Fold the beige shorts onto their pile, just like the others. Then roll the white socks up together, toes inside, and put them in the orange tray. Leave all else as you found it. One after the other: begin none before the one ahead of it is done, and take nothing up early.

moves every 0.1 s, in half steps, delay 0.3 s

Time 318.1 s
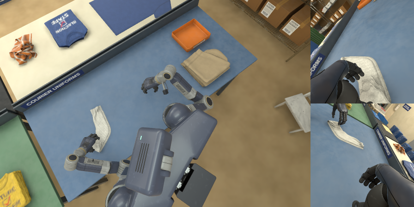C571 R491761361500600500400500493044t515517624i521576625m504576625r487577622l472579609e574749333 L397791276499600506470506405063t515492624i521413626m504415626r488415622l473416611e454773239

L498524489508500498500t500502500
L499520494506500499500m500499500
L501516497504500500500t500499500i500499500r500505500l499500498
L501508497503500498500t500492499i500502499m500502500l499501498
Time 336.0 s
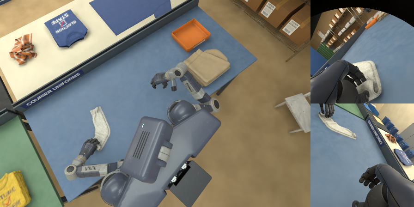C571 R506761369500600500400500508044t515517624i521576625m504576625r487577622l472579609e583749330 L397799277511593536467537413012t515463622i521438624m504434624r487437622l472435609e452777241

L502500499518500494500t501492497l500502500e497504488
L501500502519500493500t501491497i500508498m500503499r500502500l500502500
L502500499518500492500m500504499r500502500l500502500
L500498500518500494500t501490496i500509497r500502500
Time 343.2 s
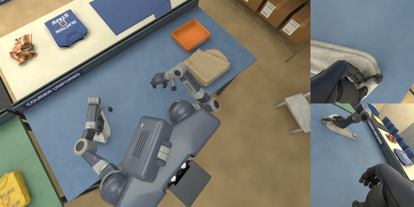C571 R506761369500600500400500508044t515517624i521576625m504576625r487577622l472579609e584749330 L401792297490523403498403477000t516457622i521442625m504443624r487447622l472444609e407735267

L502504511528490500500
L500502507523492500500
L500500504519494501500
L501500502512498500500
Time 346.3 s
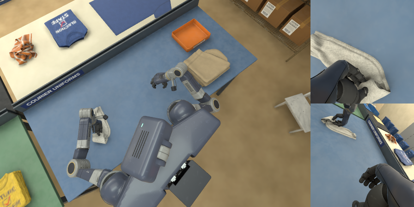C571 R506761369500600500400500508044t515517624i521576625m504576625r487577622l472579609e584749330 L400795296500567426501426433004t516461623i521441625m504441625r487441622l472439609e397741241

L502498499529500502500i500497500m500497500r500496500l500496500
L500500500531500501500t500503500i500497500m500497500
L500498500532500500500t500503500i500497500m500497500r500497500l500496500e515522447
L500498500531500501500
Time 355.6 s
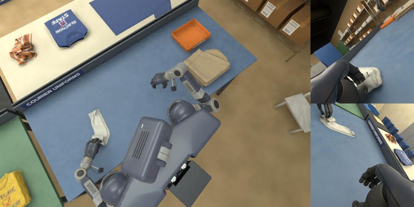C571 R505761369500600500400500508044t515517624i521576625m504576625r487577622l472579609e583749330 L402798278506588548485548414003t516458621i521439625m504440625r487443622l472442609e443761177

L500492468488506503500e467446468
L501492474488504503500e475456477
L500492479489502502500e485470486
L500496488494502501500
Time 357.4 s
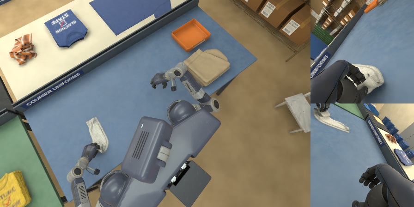C571 R505761369500600500400500508044t515517624i521576625m504576625r487577622l472579609e583749330 L401792268500599512480512403003t517458621i521440625m504440624r487443622l472442609e418730167

L503490512473492505500m500504499
L503492512473492505500t501489496r500501500
L503492512472492503500
L504492514470490501500i500509497m500504498
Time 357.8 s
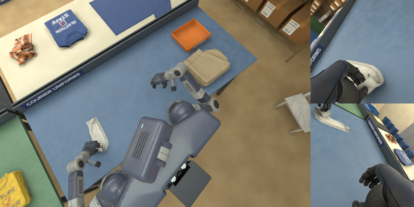C571 R505761369500600500400500508044t515517624i521576625m504576625r487577622l472579609e583749330 L401790270497600494483494402003t516458622i521440625m504440625r487443622l472442609e408722172

L503494517472488503500t501488495r501501500
L503494517470486504500
L501496518469486502500e460474586
L500496521469486499500m501504499r500501500e467476589
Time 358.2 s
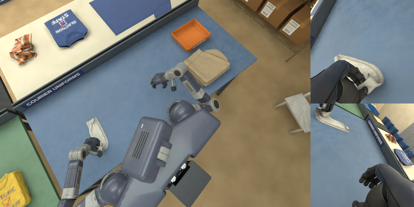C571 R505761369500600500400500508044t515517624i521576625m504576625r487577622l472579609e584749330 L402788272496595470491470405003t516459622i521441624m504441624r487444622l472443609e393714190

L499498519469486499500
L499498519470486501500
L500500516471488498500i499509497l500501500
L500500516472488496500
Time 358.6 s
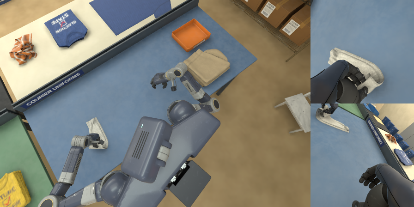C571 R505761369500600500400500508044t515517624i521576625m504576625r487577622l472579609e584749330 L402787276499586448501448414003t516459622i521441624m504441625r488444622l472443609e386709208

L498502517472488496500
L496502516473488497500t501487495
L496504514475488496500m500504498
L496504514476488495500
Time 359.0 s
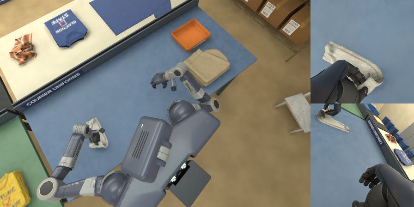C571 R506761369500600500400500508044t515517624i521576625m504576625r487577622l472579609e584749330 L402787279507572431508431428002t516459622i521441624m504441625r488444622l472443609e385709225

L496502514476488495500i500509497r500501500
L496502514478488494500
L495504512478490494500
L495504512479490496500
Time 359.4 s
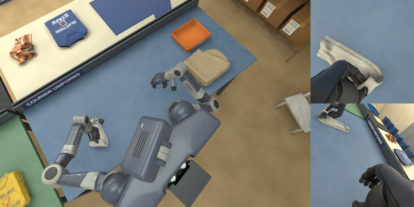C571 R506761369500600500400500508044t515517624i521576625m504576625r487577622l472579609e584749330 L401787283516557419512418444002t516459622i521441624m504442624r488445622l472444609e386711237

L497504511481490495500e516508544
L496504509484492496500
L495506507485492495500
L497504506488494495500
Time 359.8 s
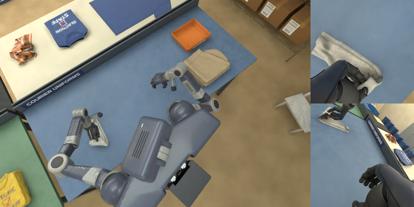C571 R506761369500600500400500508044t515517624i521576625m504576625r487577622l472579609e584749330 L401787286525542413512409459002t516459622i521441624m504442624r488445622l472444609e389714248

L499500503492496498500
hold
hold
hold
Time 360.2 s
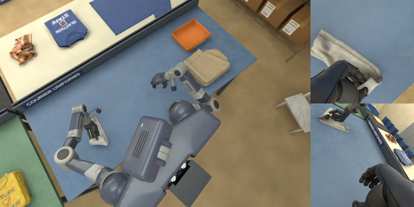C571 R506761369500600500400500508044t515517624i521576625m504576625r487577622l472579609e584749329 L400788288531532410511405470002t516459622i521441624m504442624r488445622l472444609e392717254

hold
L495502503503496501500
L490506511503490501500
L489508516503488501500
L487508517503486501500
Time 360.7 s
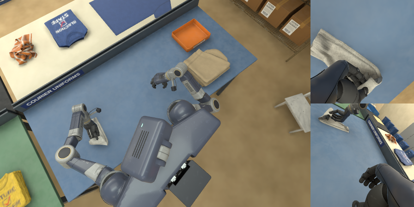C571 R506761369500600500400500508044t515517624i521576625m504576625r487577622l472579609e584749329 L400788288532531410511405471002t516459622i521441624m504442624r488445622l472444609e392717254

L485510518506484503500
L486512520509484504500
L488512519511484507500
L489510516515486510500
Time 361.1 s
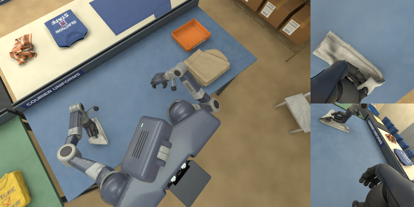C571 R506761369500600500400500508044t515517624i521576625m504576625r487577622l472579609e584749329 L398790291539533414514406470002t516459622i521441624m504442624r488445622l472444609e394719256

L488508512518488510500
L491508508515490510500e489490481
L498504504509494507500
hold
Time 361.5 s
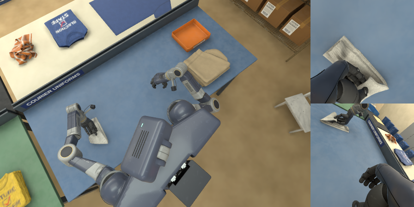C571 R506761369500600500400500508044t515517624i521576625m504576625r487577622l472579609e584749329 L395793297547544424524410463002t516459622i521441625m504442624r488445622l472444609e393719254

hold
hold
hold
L497498502512502509500t501488496i499508498m500504499
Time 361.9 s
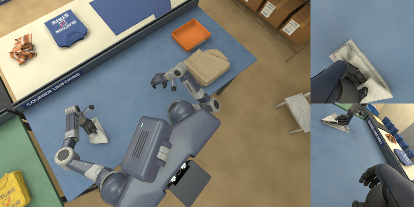C571 R506761369500600500400500508044t515517624i521576625m504576625r487577622l472579609e584749330 L394794298548550428529413459002t516459622i521441625m504442624r488445622l472444609e392718252

L494498506525504518500t500497499i500503499m500501500r500497500l500496500
L495496503528502521500t499506501i500498500m500497500r500493500l500493500
L500496500527500519500t499510501i500496500m500496500r500492499l500493500
L500494500525500515500t499512502i500494501m500494501r500493499l500493500
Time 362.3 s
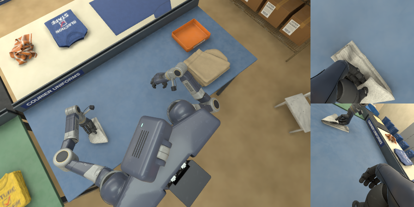C571 R506761369500600500400500508044t515517624i521576625m504576625r487577622l472579609e584749330 L393795299543559432533419451003t516459623i521441625m504441625r488445622l472443609e390716248

L500496500522500515500t500509501r500495500l500495500
L498498501522500515500i500497500m500497500r500496500l500496500e492488463
L500498500524500516500t500503500i500497500m500497500r500497500l500496500
L499498498526500517500t500502500r500497500
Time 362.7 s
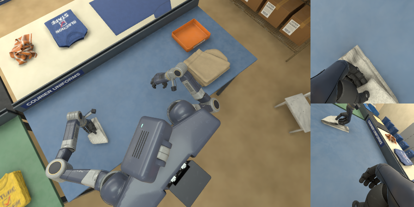C571 R506761369500600500400500508044t515517624i521576625m504576625r487577622l472579609e584749330 L392794300534576445543435437020t515471624i521435626m504435626r488436621l472434609e386714237

L499500498526500517500t500503500i500497500m500497500r500497500l500497500
L499500498524500516500t500502500
L502500499522500515500t500502500i500498500m500498500r500498500l500498500e500496468
L502500499524500516500
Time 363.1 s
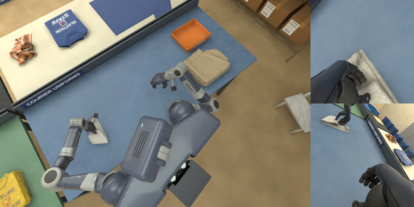C571 R506761369500600500400500508044t515517624i521576625m504576625r487577622l472579609e584749330 L392795301525587459549452427026t515474624i521433626m504433626r488432621l472430609e385712229

L502500496526500517500
L504502495526500517500
L503502494526500517500
L503502494526500517500e510524457
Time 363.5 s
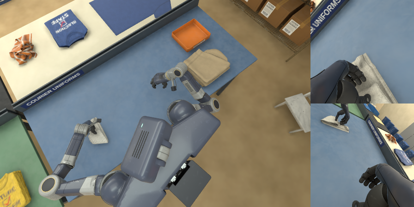C571 R506761369500600500400500508044t515517624i521576625m504576625r487577622l472579609e584749330 L391795302512597478554475420030t515476624i521431625m504431625r487430621l472428609e385712218

L503502494525500518500
L504504495525500518500
L506504494524500516500
L504500495515500510500
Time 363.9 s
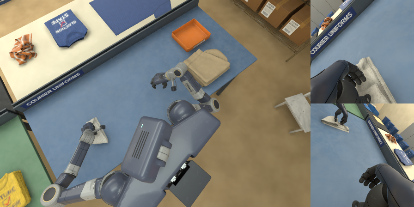C571 R505761369500600500400500508044t515517624i521576625m504576625r487577622l472579609e584749330 L391796301501600495555495417030t515476624i521431625m504431625r487430622l472428609e387715211

hold
hold
hold
hold
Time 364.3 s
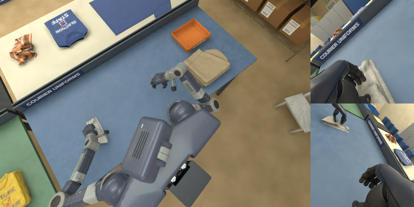C571 R506761369500600500400500508044t515517624i521576625m504576625r487577622l472579609e584749330 L392796301492599509555511418030t515476624i521431625m504431625r487430622l472428609e391726202

Lt501500500
L501498497
L502486499
L502472499t500501500i500499500m500499500r500499500l500499500
L506464499
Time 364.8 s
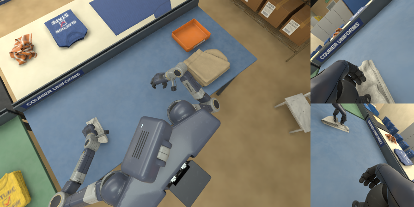C571 R505761369500600500400500508044t515517624i521576625m504576625r487577622l472579609e584749330 L392796301492599508555511417030t515476624i521431625m504431625r487430622l472428609e391726202

L507462496t500502500i500499500m500499500r500499500l500498500
L508466490t500501500i500499500m500499500l500499500e496474493
L511470487503500501500t500502500i500499500m500499500r500499500l500499500e500480488
L515480482505500504500t500501500i500499500m500499500l500499500
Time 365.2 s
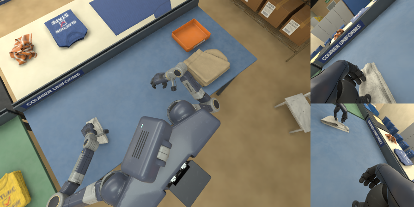C571 R505761369500600500400500508044t515517624i521576625m504576625r487577622l472579609e584749330 L392790301492599508555511417031t515476624i521430625m504430626r487429622l472427609e390723201

L516490479509500507500t500502500i500498500m500498500r500498500l500498500
L519494477507500505500
L520494474507500505500
L521496472t500501500r500499500
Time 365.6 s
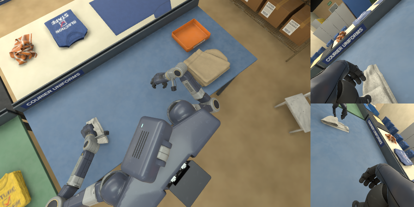C571 R505761369500600500400500508044t515517624i521576625m504576625r487577622l472579609e584749330 L395785298490599511555515418034t515478624i521429626m504429626r487428622l472426609e391719198

L521498469504500502500t500501500i500499500m500499500r500499500l500499500
L524500465e520502463
L524500465t500501500e518498468
L516498476e512498481
